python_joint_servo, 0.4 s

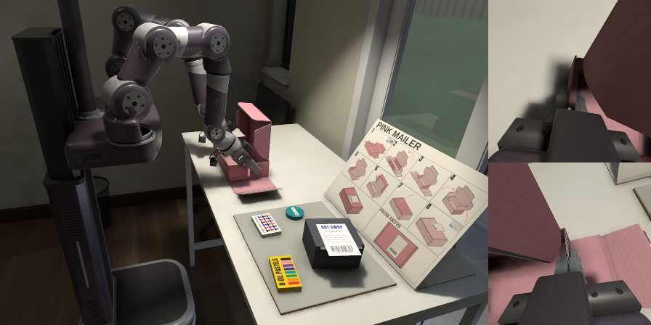R joints -17 35 44 107 18 -48 3, 463 -116 861, 69 -2 -73, -4 -100 -1, 6. L joints -16 13 78 78 20 -25 -6, 459 107 845, 59 -1 -81, -2 -100 0, 13. Torso joints 743. Base. Camera 64 -1096 1433, 30 84 -46, 95 -32 4
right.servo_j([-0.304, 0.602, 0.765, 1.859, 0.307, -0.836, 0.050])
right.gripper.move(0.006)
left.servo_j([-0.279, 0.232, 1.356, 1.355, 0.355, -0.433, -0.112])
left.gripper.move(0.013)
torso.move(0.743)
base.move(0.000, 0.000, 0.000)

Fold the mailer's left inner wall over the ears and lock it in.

right.servo_j([-0.307, 0.618, 0.764, 1.847, 0.307, -0.827, 0.039])
right.gripper.move(0.000)
left.servo_j([-0.268, 0.276, 1.403, 1.303, 0.301, -0.506, -0.076])
left.gripper.move(0.011)
torso.move(0.741)
